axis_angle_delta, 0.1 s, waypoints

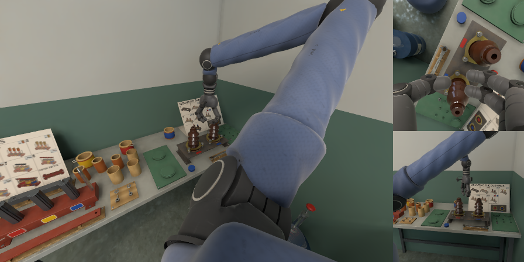R 295 -784 250, 1 1 -100, 98 -19 0, 24, tips 0 -24 158, 15 22 160, -15 22 160. Base. Head -68 32. Camera 84 -92 640, 32 -78 -53, -93 -38 0

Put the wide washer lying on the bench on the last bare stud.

position: -4.4 -7.9 0.0; rotation: -0.06 -0.03 -1.00 6.6; gripper: 2.4; thumb: 0.0 0.0 0.0; index: 0.0 0.0 0.0; middle: 0.0 0.0 0.0
base: 0.0 0.0 0.0
head: 0.2 0.0
